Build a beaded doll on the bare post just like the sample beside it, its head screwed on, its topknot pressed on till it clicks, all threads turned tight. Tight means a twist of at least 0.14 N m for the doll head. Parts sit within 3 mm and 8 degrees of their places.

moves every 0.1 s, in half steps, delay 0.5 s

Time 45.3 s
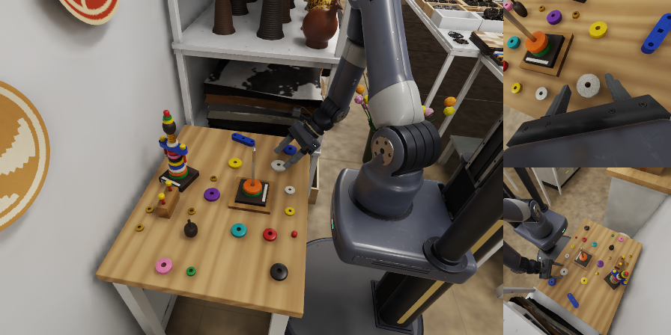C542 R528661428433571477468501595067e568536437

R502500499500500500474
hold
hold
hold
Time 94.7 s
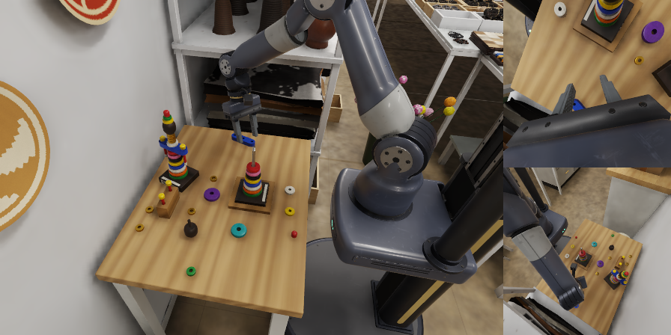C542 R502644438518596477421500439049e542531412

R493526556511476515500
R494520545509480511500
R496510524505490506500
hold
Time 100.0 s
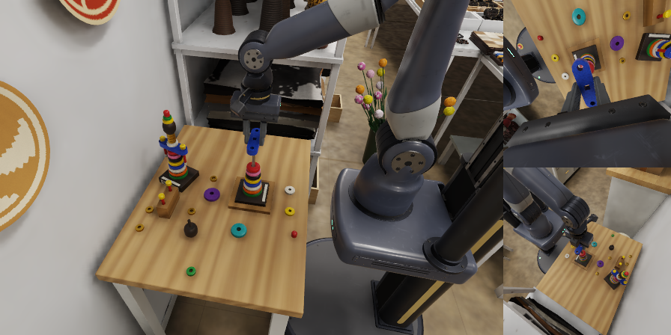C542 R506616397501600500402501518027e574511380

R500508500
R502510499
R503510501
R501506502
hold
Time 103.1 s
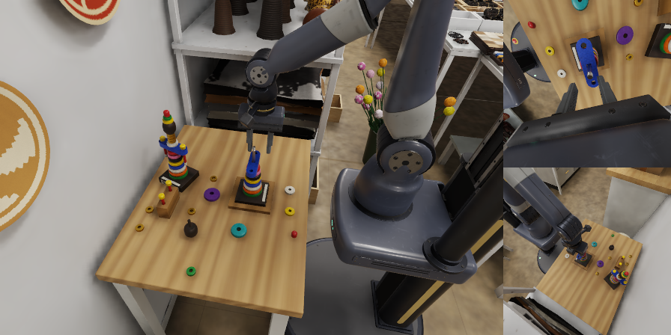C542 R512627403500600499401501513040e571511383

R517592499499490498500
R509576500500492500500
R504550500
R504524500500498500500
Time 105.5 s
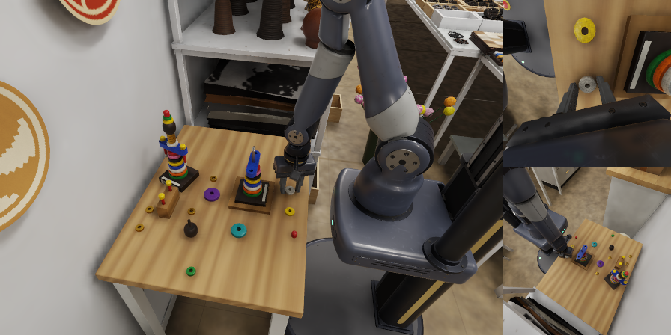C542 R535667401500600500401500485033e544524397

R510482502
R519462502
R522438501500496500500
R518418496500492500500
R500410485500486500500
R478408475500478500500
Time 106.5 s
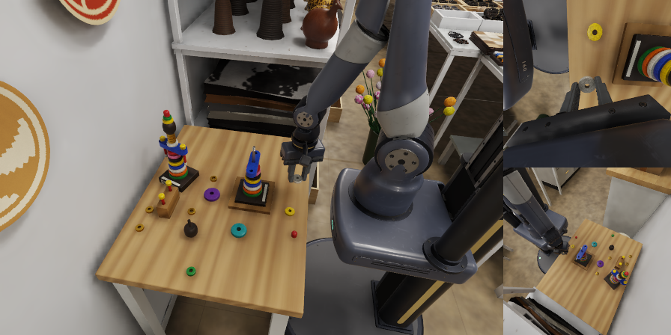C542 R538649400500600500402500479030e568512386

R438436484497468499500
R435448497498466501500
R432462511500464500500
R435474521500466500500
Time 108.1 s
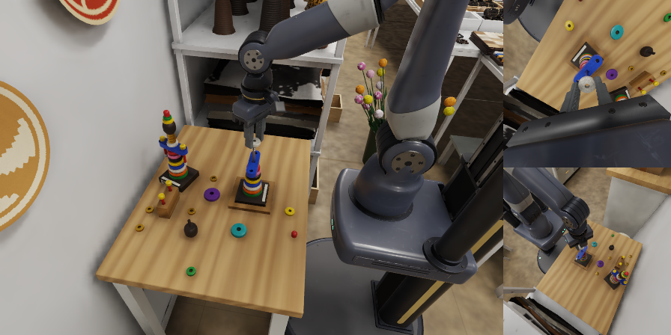C542 R506617397501600500434501425030e574511380

R500550500
R502538499
R503522501500500500514
R501510502
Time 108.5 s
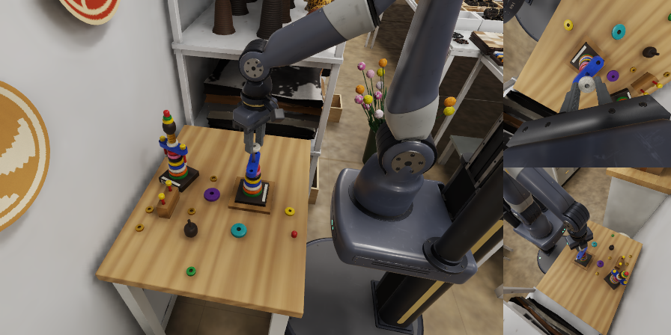C542 R506622397501600500434501425030e571511381

hold
hold
hold
hold
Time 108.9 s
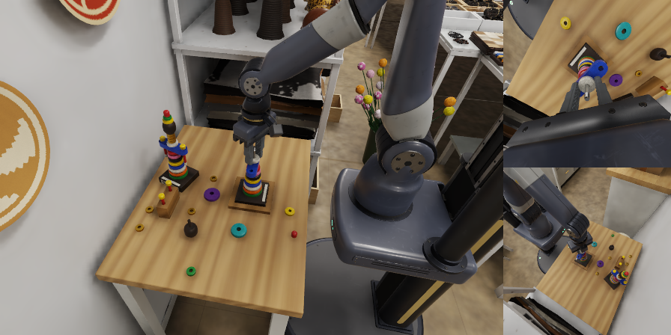C542 R506631397501600500434501425032e565513382

R497480503
R491462509
R474466521500494500500
R461484531500488500500
R455514532500478500500
R457538526500468500500
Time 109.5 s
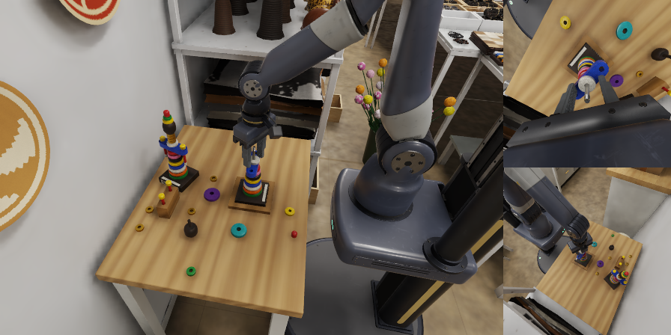C542 R506631397501600500434501425044e564513382

R460550523500462500500
R463552519500462500500
R463552519501462502500
R463552519501462502500
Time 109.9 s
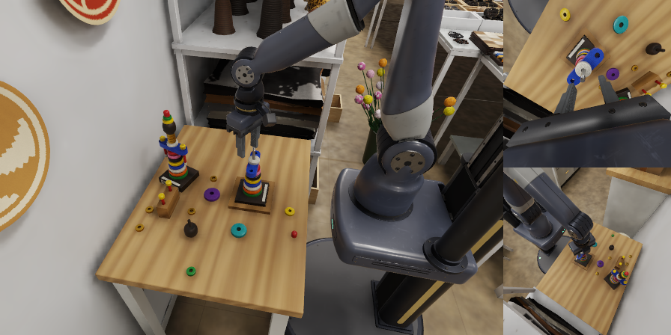C542 R499626402501600500439501421044e560514385

R463552519500462500500
R464552517500462500500
R464552517501462502500
R464550518501464502500
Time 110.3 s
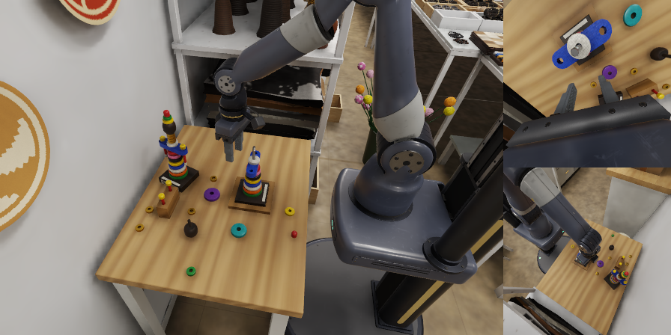C542 R491636406502600500460500408044e550519388

R468544517500468500500
R475536513500474500500
R486520508501484502500
hold
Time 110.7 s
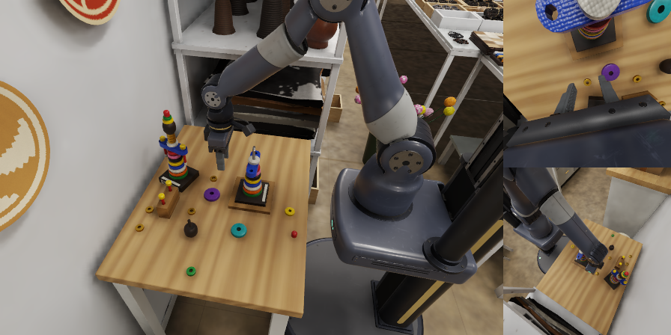C542 R483647410501600500489500401044e537527393

R502498499
hold
R502500499
R503510501
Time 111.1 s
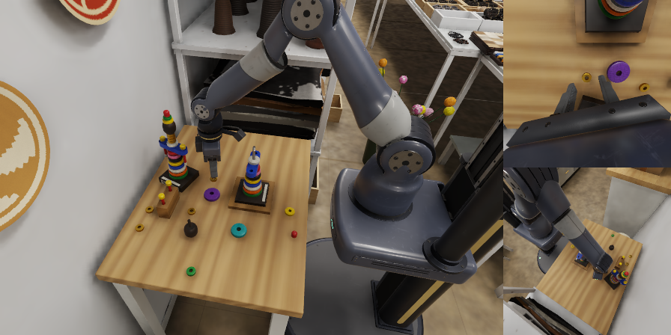C542 R476658414502600500513500401044e528536396

R503522501498500501494
R502528499
R500528500
R502526499
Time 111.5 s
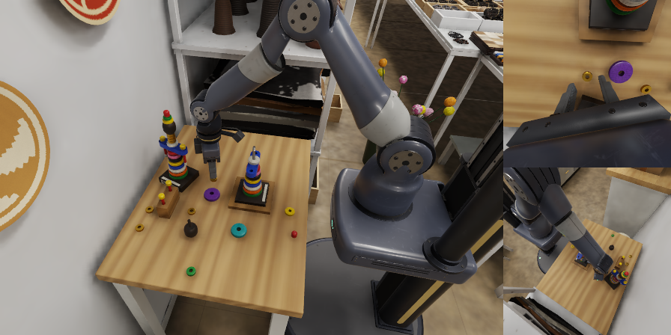C542 R475658414501600500516500401044e528536396

R503520501
R503512501
hold
hold
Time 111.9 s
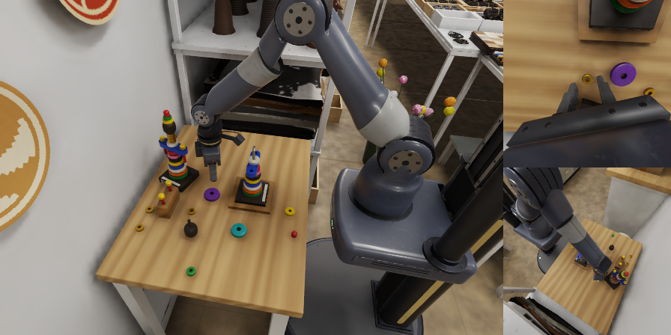C542 R475663414500600500516500401038e526538397

R502498499500500500474
hold
hold
hold
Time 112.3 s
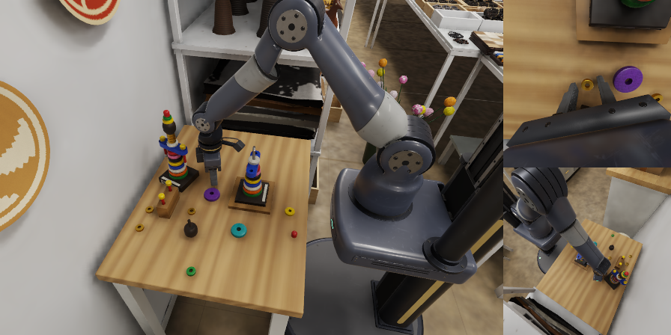C542 R475667414500600500516500401038e523541398

hold
hold
hold
hold
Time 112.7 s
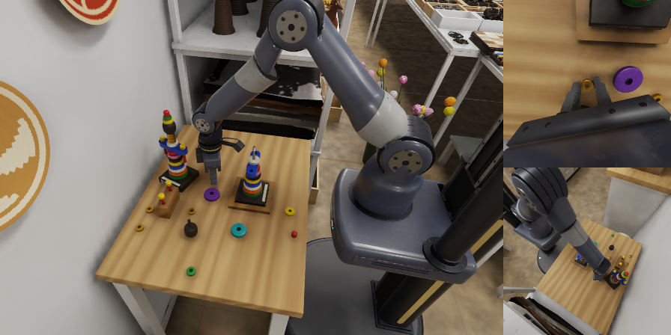C542 R475667414500600500516500401024e523541398

R510480502
R521458502500502500500
R532434498
R540416495500504500500
R542406490500508500500
R541406484499510498500
R540406477499512498500
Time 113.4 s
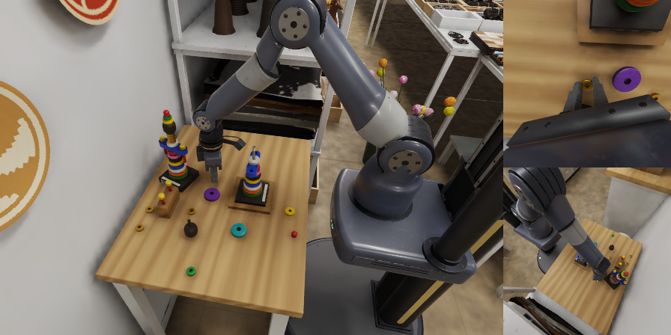C542 R477663414500600500515500401022e526538398

R537408474500514500500
R539410474500516500500
R545412468499518498500
R553426462499522498500
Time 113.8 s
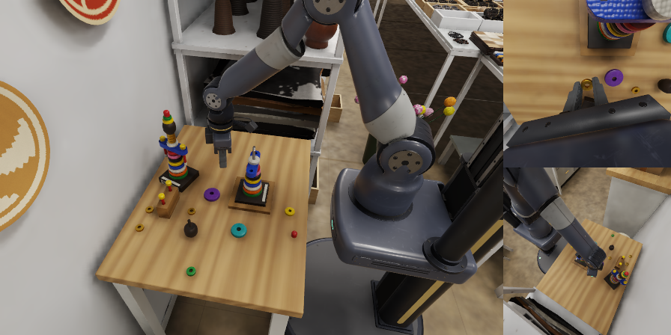C542 R485644412500600500510500400022e541525393

R558444458499524498500
R553470462500522500500
R540496471500516500500
R520504486499508498500
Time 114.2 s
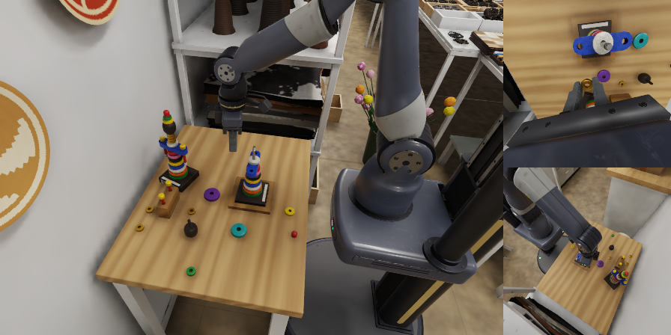C542 R494624406500600500497500400022e559515386

R507502497
hold
hold
hold
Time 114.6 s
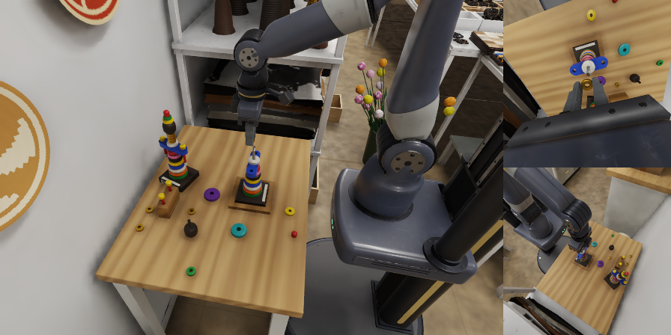C542 R504616398500600500483500401022e571511381

R498504501
R498508501
R500510500
R502508499
R502508499
R501508502
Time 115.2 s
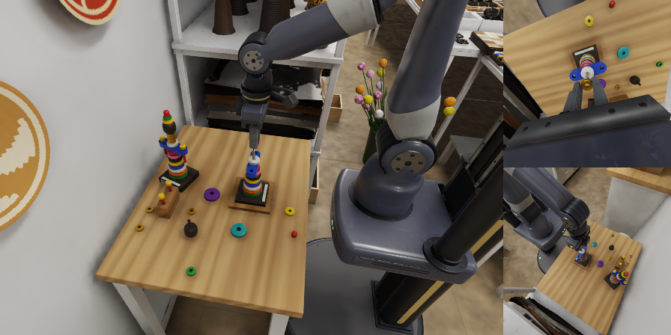C542 R506617397501600500481500402022e573511380

R501506502
hold
hold
hold
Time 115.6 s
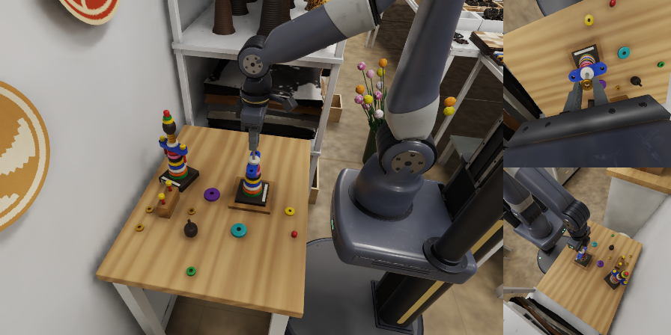C542 R506619397501600500481500402022e572511381

R500514500
R500530500
R501536502
R501534502
R502526499
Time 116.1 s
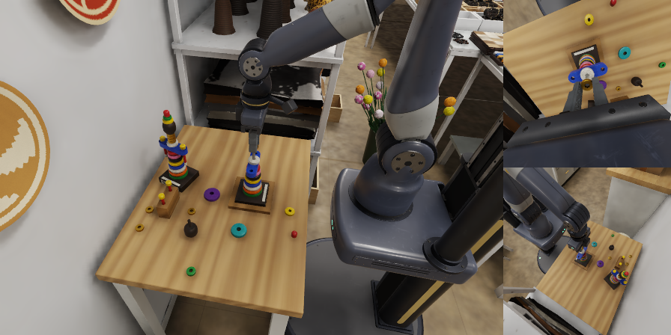C542 R506620397501600500481500402022e571511381

R502516499501502502513
hold
R501502502
hold
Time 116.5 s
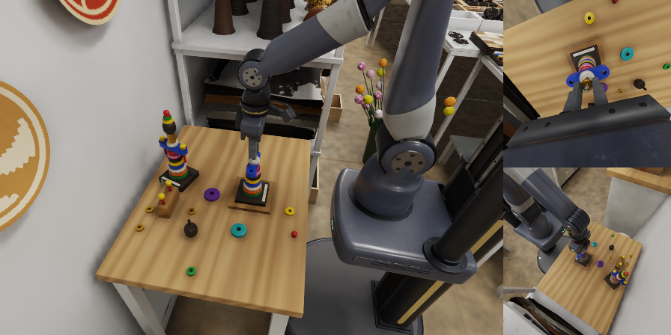C542 R506627397501600500481500402022e568512382

hold
hold
R498482501
R490464502
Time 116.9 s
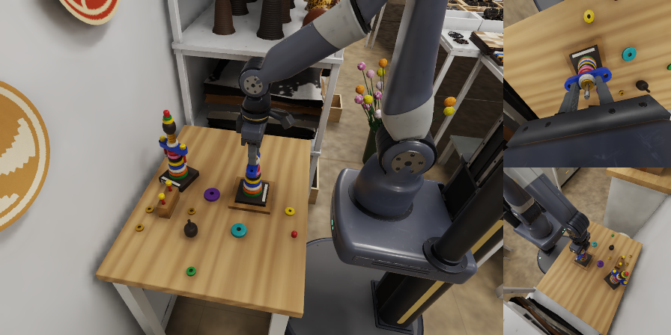C542 R506630397501600500480500402035e565513382

R475464503
R460476499
R454500477
R455524455498498501510
R455544444
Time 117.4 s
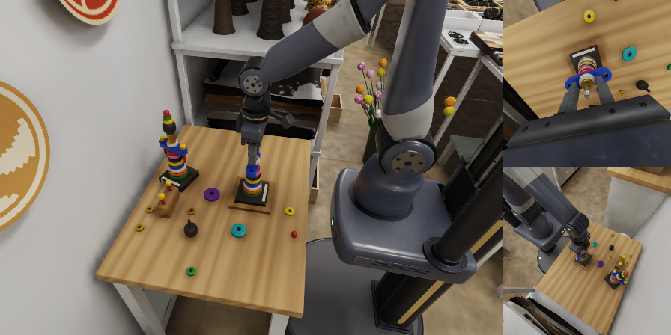C542 R505627397501600500480500402035e567512382

R450556444500500500500
R442564454
R437566467
R432568481
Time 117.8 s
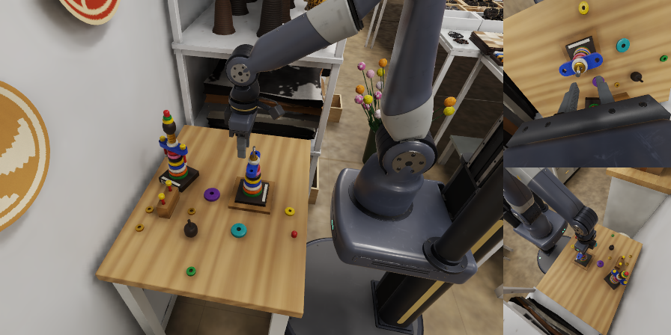C542 R498624395501600500480501402035e563513382

R431566490
R429564495
R432560500
R446548503
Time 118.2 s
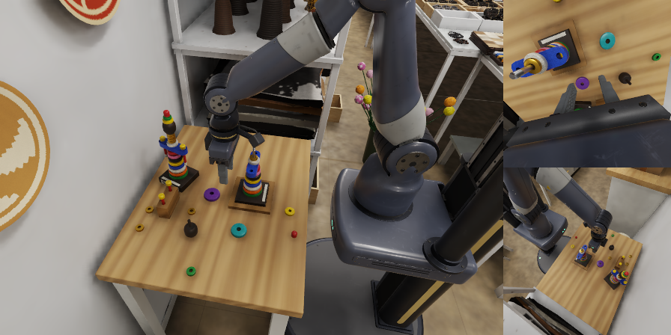C542 R484637383501600500481501402045e543522379

R464532503
R483514501
R496504502
hold
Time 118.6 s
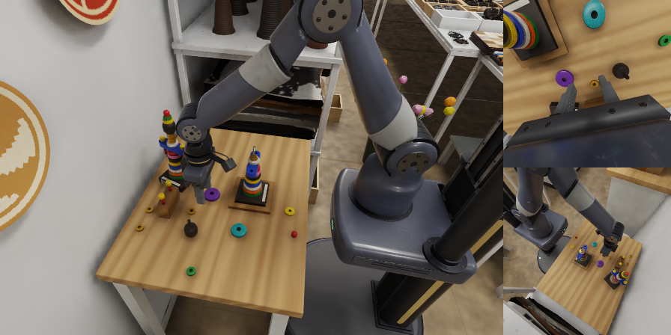C542 R469652380501600500481500402045e526535378

hold
hold
hold
R503496501
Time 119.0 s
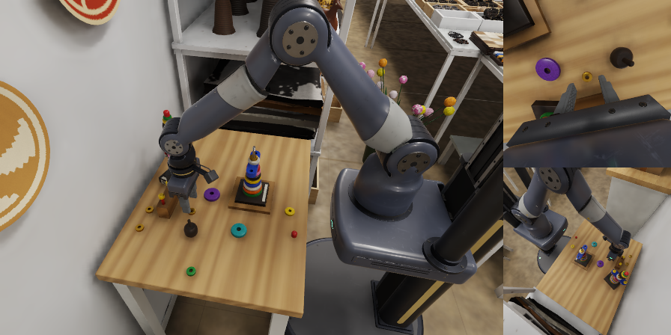C542 R462659381501600500481500402045e521540379

hold
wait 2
R503510501
R503524501500500500493
R501530502
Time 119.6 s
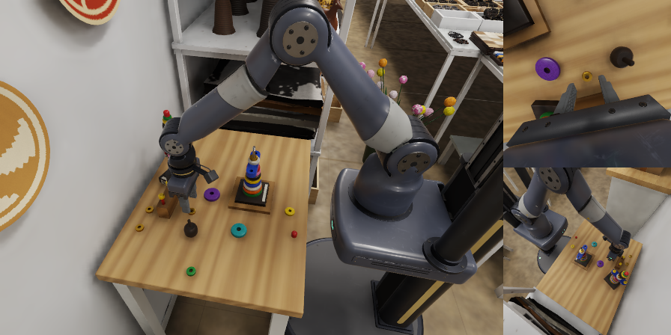C542 R462658381501600500481500402045e521540379

R501528502
R503524501
R503520501
R500510500
hold
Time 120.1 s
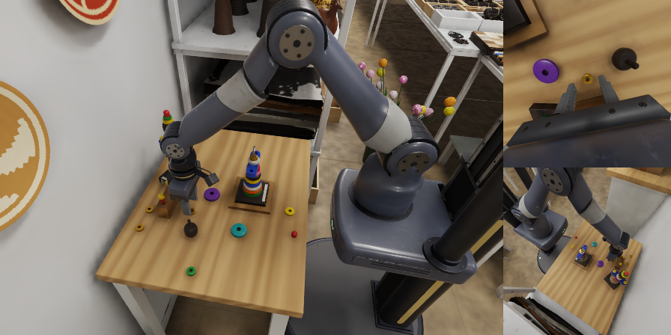C542 R462663381501600500481500402038e519542379

R503498501
R503498501500500500474
hold
hold
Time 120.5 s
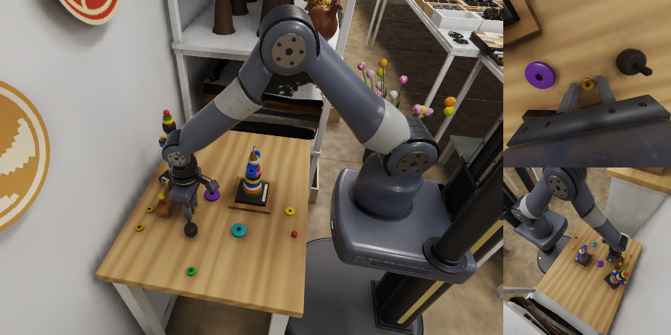C542 R462667381501600500481500402038e517544379

hold
hold
hold
hold
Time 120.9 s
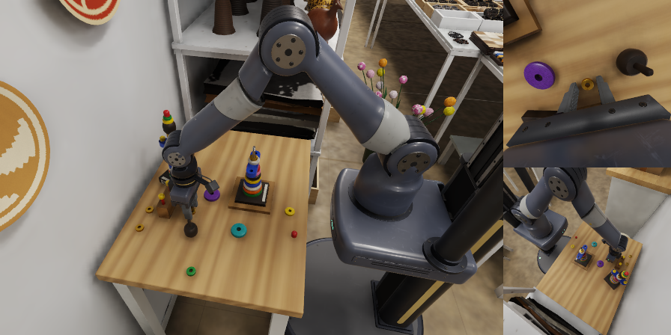C542 R462667381501600500481500402027e517545379

hold
R505482496
R508460494
R518436496
R531420501
R546414510
R555420519
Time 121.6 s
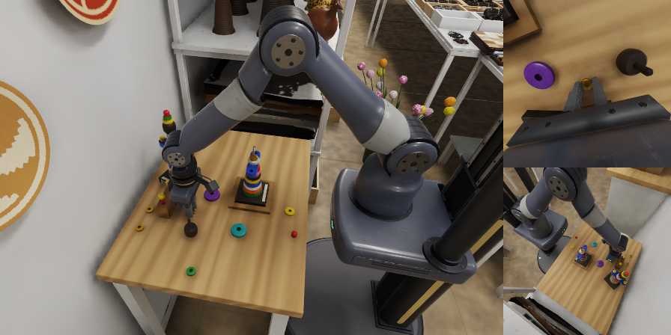C542 R462666381501600500481500402021e518544379

R560424525
R563426528
R564428530
R563430528
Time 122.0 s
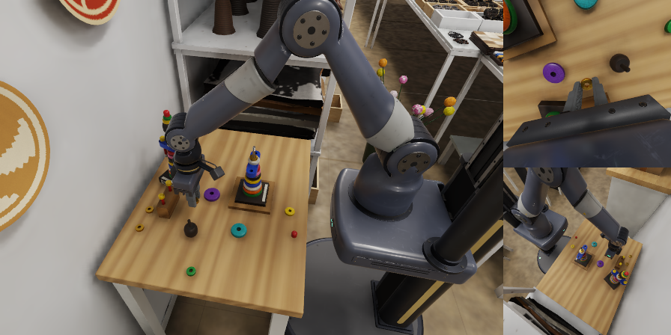C542 R468650381500600500481500402021e529532379

R563430528
R566432529
R570440532
R570452532
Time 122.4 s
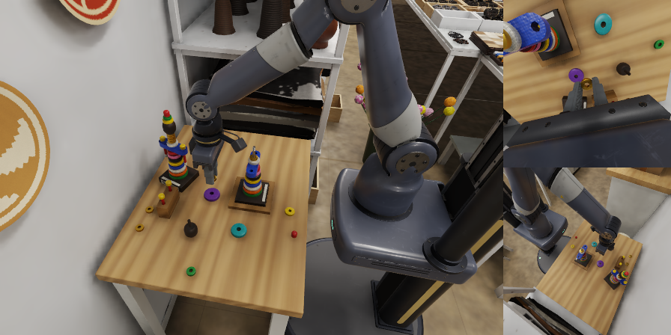C542 R482634387500600500481500402021e546520380

R558476526
R542496520
R523504512
R506502504
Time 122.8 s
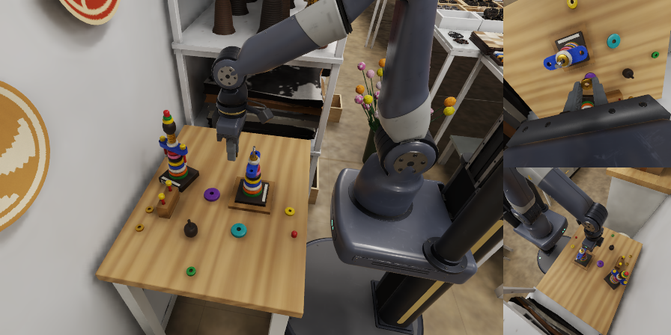C542 R496619393500600500481500402021e565513381

hold
hold
hold
hold
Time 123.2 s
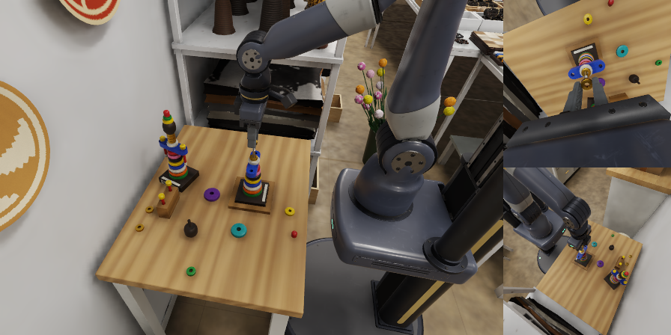C542 R506617397501600500481500402021e573511380

R500500500
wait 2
R500508500
R500518500
R501522502
R501524502
R501530502
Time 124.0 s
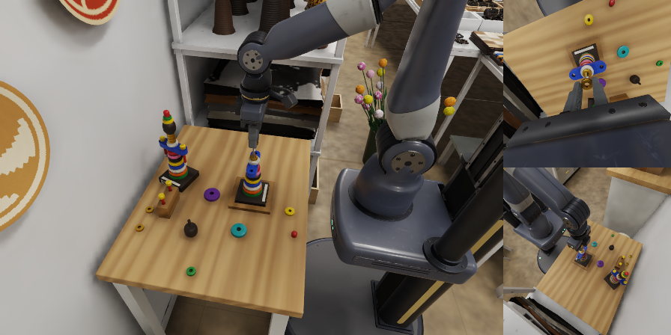C542 R505617397501600500481500402021e573511380

R500534500
R500528500
R503518501498500501514
R503508501
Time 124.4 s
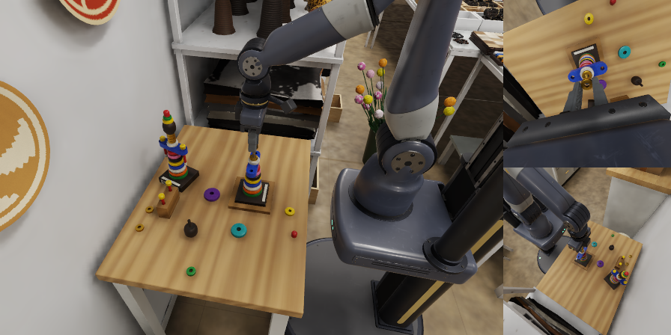C542 R505621397501600500481500402021e570511381

R500500500500500500500
R500498500
hold
hold
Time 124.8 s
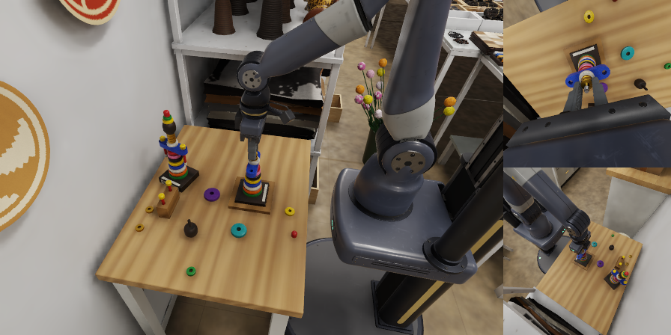C542 R505628397501600500481500402024e566512382

R503480501
R501458502
R497452499
R490458498500496500500
R467480491500486500500
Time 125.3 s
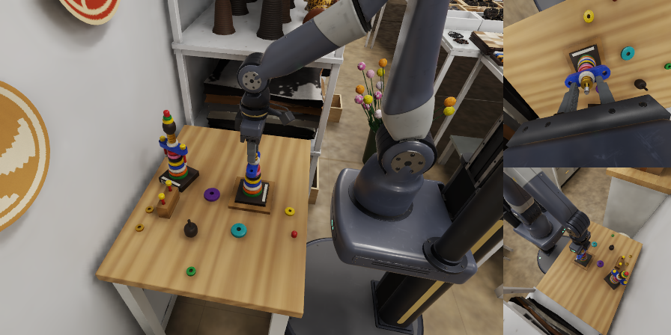C542 R505628397501600500481500402035e566512382

R442504483500476500500
R424524478500470500500
R417532476500466500500
R414536476500464500500
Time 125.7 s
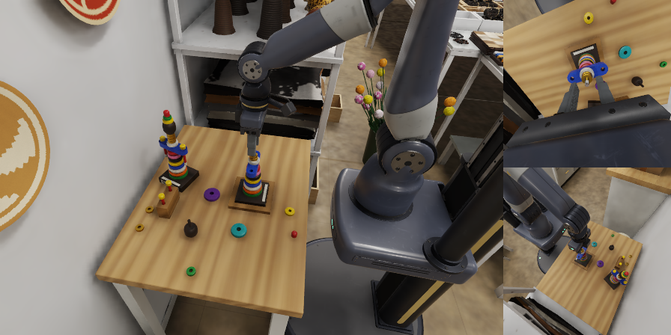C542 R505620397501600500481500402035e571511381

R414536476501464502500
R412536476499464503500
R414536476498464501500
R413536474500464500500
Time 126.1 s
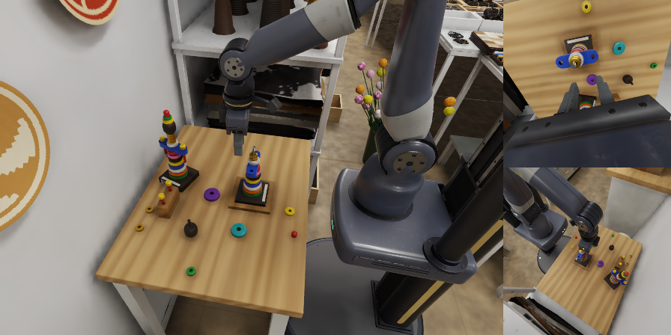C542 R494620394501600500497500400035e562514381

R414534476501464502500
R417534476499464503500
R419534477499466503500
R436526481501474502500
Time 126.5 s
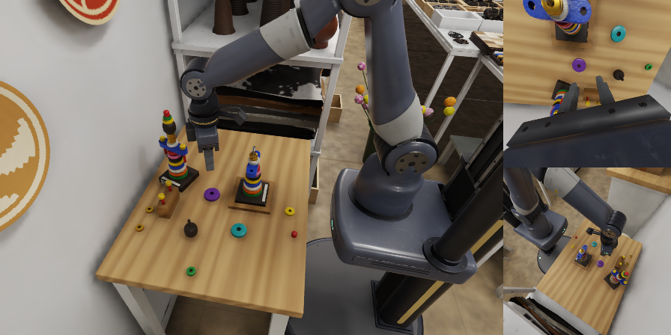C542 R472629388501600500527500404035e539525381

R454518486501482502500
R478508495498490501500
hold
hold
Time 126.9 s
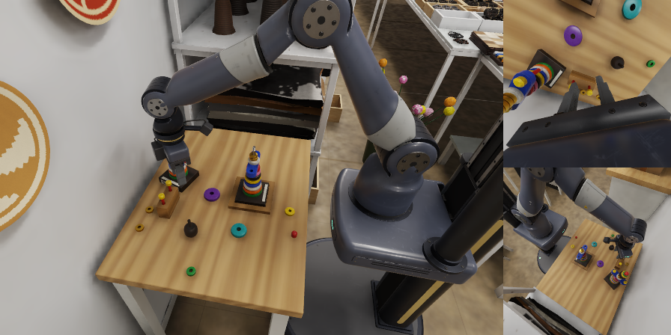C542 R453638382501600500553499415035e523537379

R503498501501500502500
hold
hold
hold
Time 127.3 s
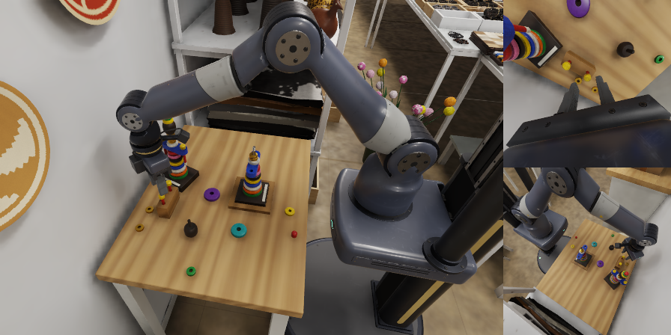C542 R444641379501600500562499422035e518543378

hold
R503496501
hold
R503496501
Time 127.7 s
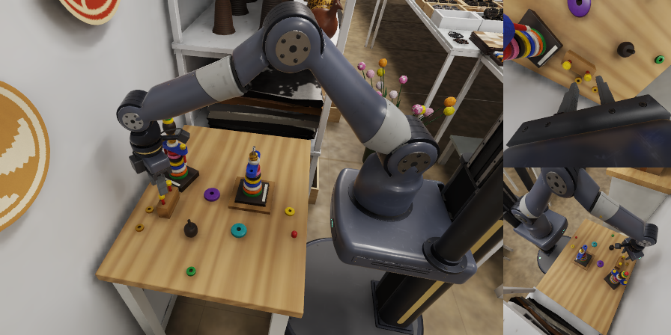C542 R444641380500600500563500422035e519543378

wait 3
R502510499
R502524499500500500496
R502528499
R502526499
R502524499
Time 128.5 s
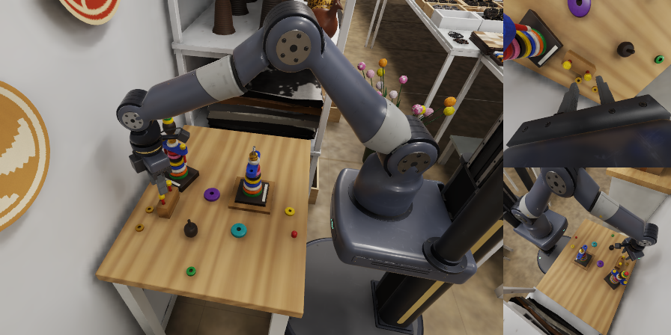C542 R444641380500600500563500422035e519543378

R503520501
R503510501
R503502501
hold
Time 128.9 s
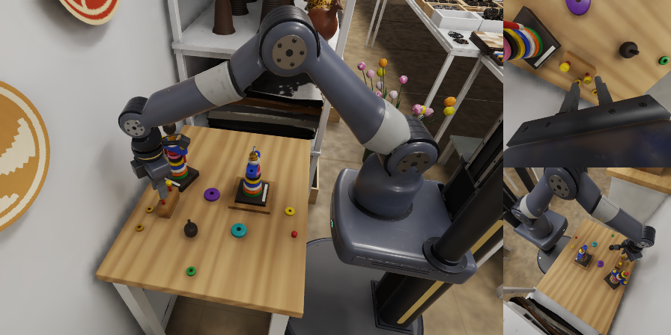C542 R444646379501600500563500422031e517544378

R503498501500500500476
hold
hold
hold
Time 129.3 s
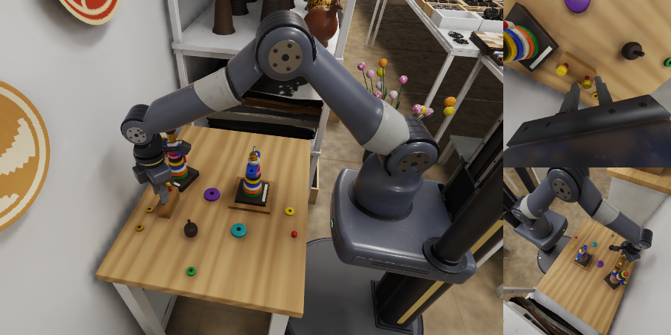C542 R444650379501600500563500422031e516546378

hold
hold
hold
hold
R501478502
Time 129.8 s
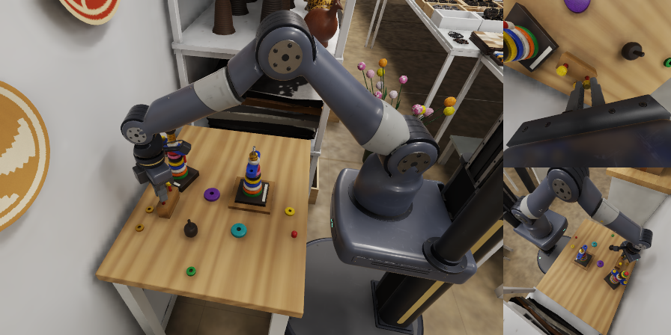C542 R444650379501600500563500422015e516546378

R503458501
R505444502
R508444503
R525448511
R547456520500498500500
R569458530500496500500
R587458537500494500500
